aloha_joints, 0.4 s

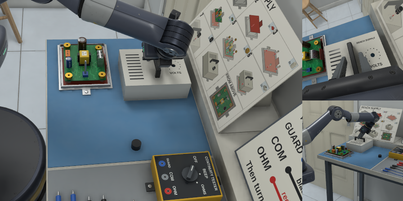R joints 9 64 31 32 99 65, 664 24 103, -16 56 -81, 96 28 1, 34. Torso joints 460. Base. Camera 654 -847 886, 1 67 -74, 98 12 13
[0.156, 1.122, 0.548, 0.563, 1.735, 1.143, 0.31, 0.460, 0.000, 0.000, 0.000]

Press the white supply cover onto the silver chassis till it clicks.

[0.157, 1.138, 0.577, 0.558, 1.696, 1.117, 0.31, 0.460, 0.000, 0.000, 0.000]
